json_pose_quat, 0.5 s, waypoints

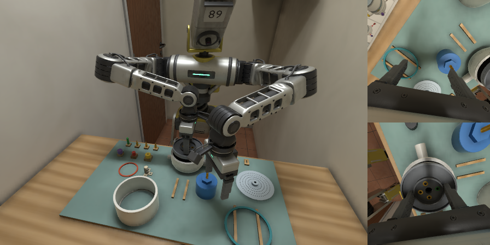R 337 -16 113, 0 0 -100, 100 -1 0, 65. L 523 100 142, 0 0 -100, -87 -48 0, 92. Base. Camera 915 73 583, -83 -15 -53, -19 98 1
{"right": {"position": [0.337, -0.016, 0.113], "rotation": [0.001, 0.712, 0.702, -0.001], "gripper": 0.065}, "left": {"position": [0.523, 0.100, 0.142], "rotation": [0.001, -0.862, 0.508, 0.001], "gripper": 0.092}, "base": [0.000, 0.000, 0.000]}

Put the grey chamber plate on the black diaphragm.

{"right": {"position": [0.337, -0.016, 0.108], "rotation": [-0.008, 0.712, 0.702, -0.006], "gripper": 0.056}, "left": {"rotation": [0.002, -0.861, 0.508, 0.000]}}
